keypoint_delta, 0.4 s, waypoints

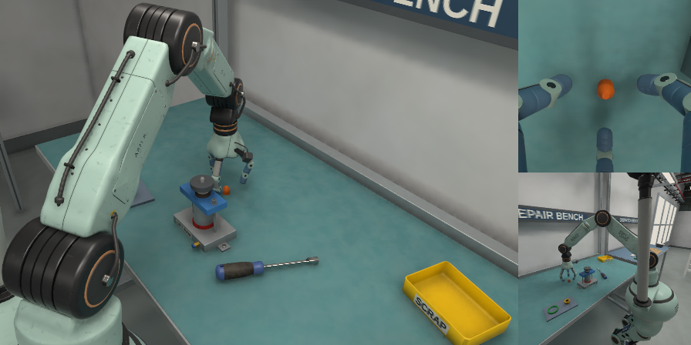R -67 691 1003, 0 100 -1, -99 0 -17, 70, tips 0 -43 146, 37 21 146, -37 22 147. Base. Camera 1591, 2 55 83, 100 -3 0

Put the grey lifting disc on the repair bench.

R491395469505500501496500499t500500500i501500500m500500500
